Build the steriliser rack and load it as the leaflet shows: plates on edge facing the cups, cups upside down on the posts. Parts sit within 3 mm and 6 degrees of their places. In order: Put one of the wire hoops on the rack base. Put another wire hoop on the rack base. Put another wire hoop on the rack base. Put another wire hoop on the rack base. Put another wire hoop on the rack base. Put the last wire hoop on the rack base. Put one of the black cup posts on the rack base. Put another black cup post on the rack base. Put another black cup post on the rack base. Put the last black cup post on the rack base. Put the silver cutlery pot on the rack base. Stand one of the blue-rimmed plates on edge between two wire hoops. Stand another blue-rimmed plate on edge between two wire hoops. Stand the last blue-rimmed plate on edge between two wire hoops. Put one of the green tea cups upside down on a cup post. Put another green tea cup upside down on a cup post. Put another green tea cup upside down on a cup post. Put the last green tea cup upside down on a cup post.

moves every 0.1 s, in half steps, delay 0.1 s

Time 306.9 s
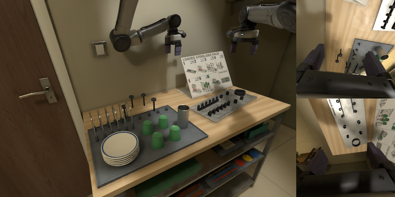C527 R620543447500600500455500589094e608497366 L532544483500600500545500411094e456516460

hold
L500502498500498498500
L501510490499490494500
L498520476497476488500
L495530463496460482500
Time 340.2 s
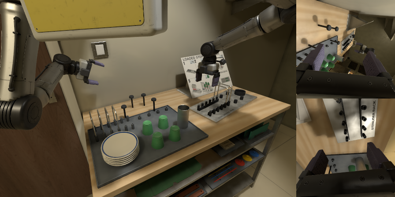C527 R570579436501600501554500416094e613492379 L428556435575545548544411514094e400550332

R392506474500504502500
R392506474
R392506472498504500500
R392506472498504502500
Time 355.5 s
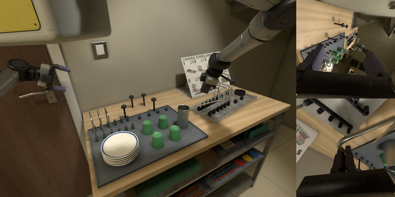C527 R568586428485595528481525405005e580493349 L392556417575545548544411514094e364550314

R505492509495486463500
R505492509495486463500e496492524
R505492511495486463500
R505494512497486462500
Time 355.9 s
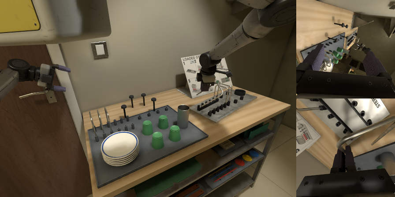C527 R569585429508596525497525403005e579492353 L392556417575545548544411514094e364550314

R505498511495486461500
R503502508495486463500
R503504510495486463500
R505508511497486464500
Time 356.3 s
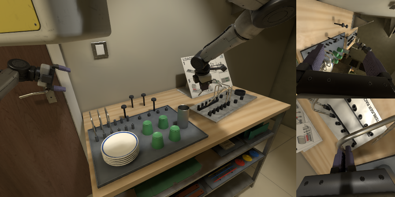C527 R570584432531592525514521403005e577493359 L392556417575545548544411514094e364550314

R505512511495486461500
R503512510495486461500
R503512510495486463500
R503512510497486464500
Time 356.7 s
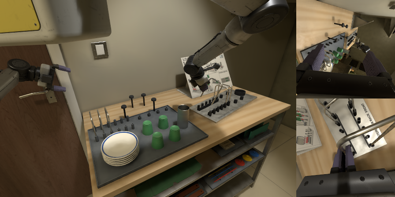C527 R571586434551582526528513405005e574496365 L392556417575545548544411514094e364550314

R503510510497486464500
R501508510497488470500
R501504506496492478500e484510523
R502502502499496488500
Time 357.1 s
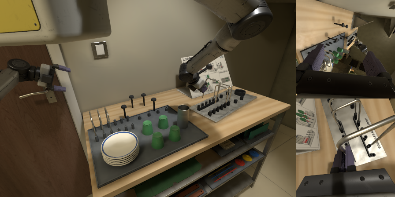C527 R571588436567568531539503408005e569501370 L392556417575545548544411514094e364550314

hold
hold
hold
R519504514498504500500
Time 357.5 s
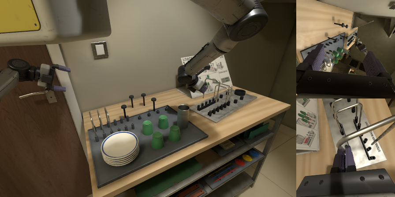C527 R571589436570564532541500409005e568501372 L392556417575545548544411514094e364550315

R542508528498506500500
R562512542500508500500
R568514544500510500500
R553524535
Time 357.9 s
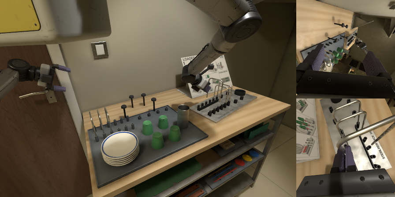C527 R580591442571564528537500407005e566503374 L392556417575545548544411514094e364550314

R532532523500504502500
R513526507
hold
hold
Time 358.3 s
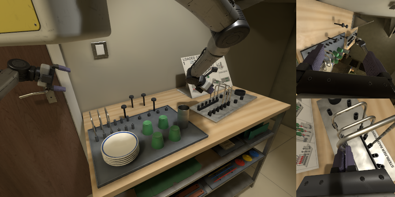C527 R586596446571565526534500406005e561507378 L392556417575545548544411514094e364550314

hold
R500502502
R500506502500500498500
R500510502
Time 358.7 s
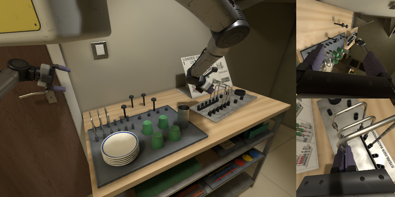C527 R587596446571565526534500406005e561507378 L392556417575545548544411514094e364550315

R500512500
R500512500
R500512500
R500512500
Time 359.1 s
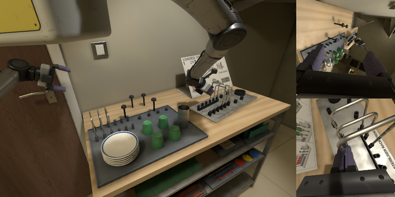C527 R587598447572564526534500406005e560509379 L392556417575545548544411514094e364550314

R500514500502500500500
R500512500
R500512502
R500510502
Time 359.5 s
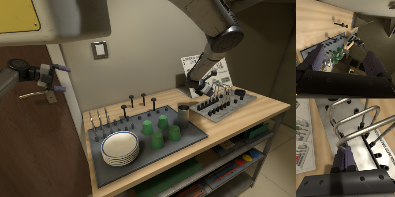C527 R587601446572564526534500406005e558511379 L392556417575545548544411514094e364550314

R500510502
R500512500
R500512500
R500512502
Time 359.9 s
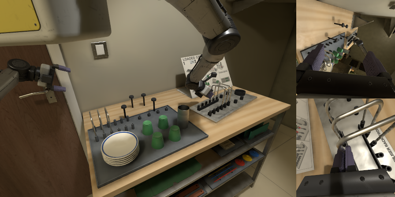C527 R587604446572564526534500406005e556513380 L392556417575545548544411514094e364550314

R500512502
R500510502
hold
hold
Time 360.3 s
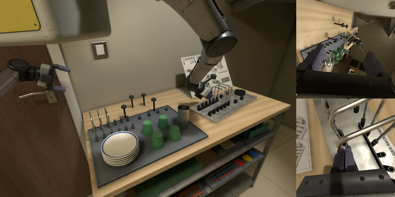C527 R587606447572564526534500406005e555515380 L392556417575545548544411514094e364550315

R500500500500500500521
hold
hold
hold
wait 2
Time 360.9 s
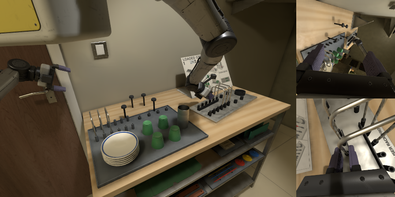C527 R586606447572564526534500406022e555515380 L392556417575545548544411514094e364550314

hold
hold
R486486495e512484501
R471472489
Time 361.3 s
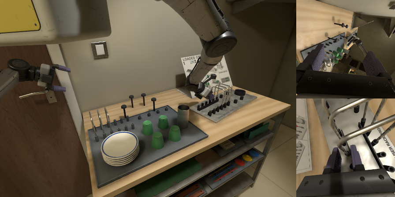C527 R586606447572564526534500406026e555515380 L392556417575545548544411514094e364550314

R457462486
R445462481500500502540
R428468475497500506540
R413476468495500512540
